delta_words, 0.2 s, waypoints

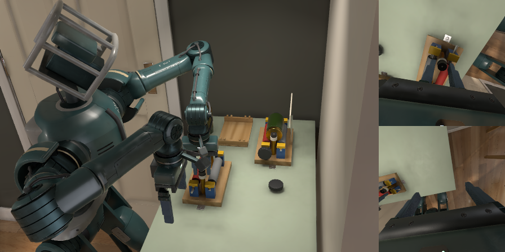R -96 687 762, 0 100 -1, -23 -1 -97, 110. L -37 844 1070, 0 100 0, -99 0 11, 32. Base. Camera 957, -5 53 85, 100 9 0

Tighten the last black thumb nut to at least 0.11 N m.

R right 0 L right 0 ccw 28 B500500500
